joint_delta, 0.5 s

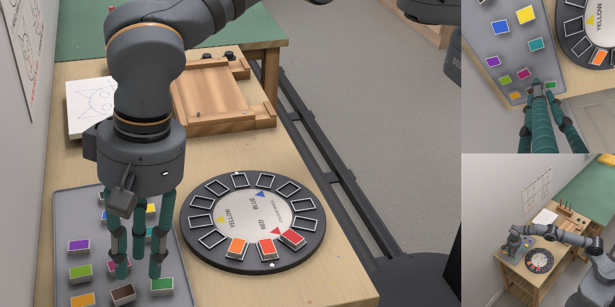R joints 28 -53 71 39 -20 73 70, 703 164 795, 13 7 -99, -90 -41 -15, 33. Torso joints 696. Camera 690 660 1321, -18 -79 -59, -98 22 0

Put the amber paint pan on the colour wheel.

R250801607310445542643500 T505
